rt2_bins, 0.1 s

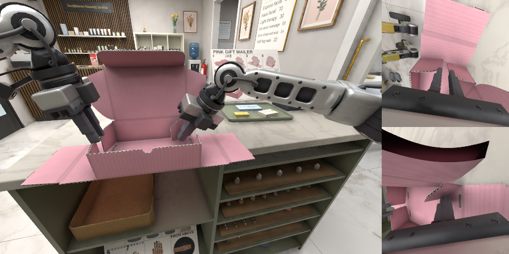R 497 -68 905, 27 49 -83, 15 -87 -47, 0. L 465 141 951, 5 -19 -98, 100 -1 5, 17. Base. Head -12 27. Camera 129 -18 1121, 87 -18 -45, -20 -98 0

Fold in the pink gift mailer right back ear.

0 132 131 128 127 128 127 254 128 128 128 128 128 128 210 128 128 128 128 128
